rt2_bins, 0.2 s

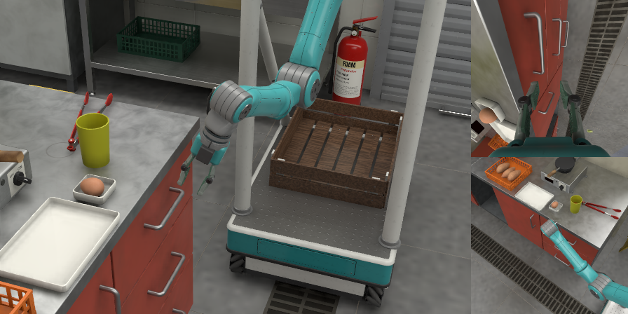R 965 -194 814, 11 -35 -93, -2 94 -35, 39. Camera 2213 281 1762, -80 -24 -55, -30 95 3

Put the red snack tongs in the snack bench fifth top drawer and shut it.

0 111 123 101 84 117 134 152
